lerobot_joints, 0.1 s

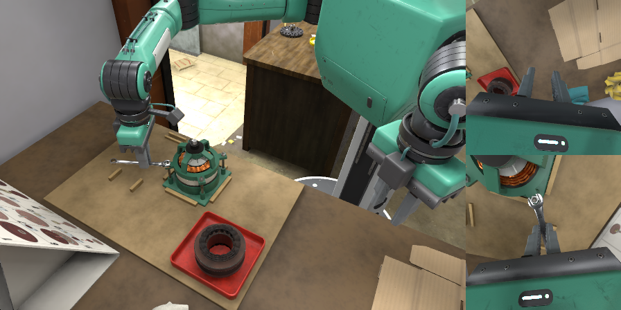R joints 90 19 -90 76 89 -89 88, 679 -55 915, 1 1 -100, 51 86 1, 10. L joints 112 75 -88 128 109 -105 55, 406 352 1061, -1 0 -100, 0 100 0, 30. Torso joints 567. Base. Camera 754 502 1446, -35 -63 -69, -89 46 2
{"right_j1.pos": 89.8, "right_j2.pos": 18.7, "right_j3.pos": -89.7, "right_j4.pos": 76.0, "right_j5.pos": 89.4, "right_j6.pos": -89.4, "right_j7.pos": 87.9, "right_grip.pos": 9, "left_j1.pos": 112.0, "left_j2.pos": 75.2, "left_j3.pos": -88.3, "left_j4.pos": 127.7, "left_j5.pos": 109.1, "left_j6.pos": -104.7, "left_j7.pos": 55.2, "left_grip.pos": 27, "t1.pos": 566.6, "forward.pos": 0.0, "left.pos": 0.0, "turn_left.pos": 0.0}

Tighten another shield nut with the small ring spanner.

{"right_j1.pos": 89.6, "right_j2.pos": 20.0, "right_j3.pos": -89.5, "right_j4.pos": 78.0, "right_j5.pos": 89.5, "right_j6.pos": -90.3, "right_j7.pos": 100.1, "right_grip.pos": 0, "left_j1.pos": 112.1, "left_j2.pos": 75.2, "left_j3.pos": -88.2, "left_j4.pos": 127.8, "left_j5.pos": 109.2, "left_j6.pos": -104.7, "left_j7.pos": 55.2, "left_grip.pos": 27, "t1.pos": 566.5, "forward.pos": 0.1, "left.pos": 0.0, "turn_left.pos": 0.0}
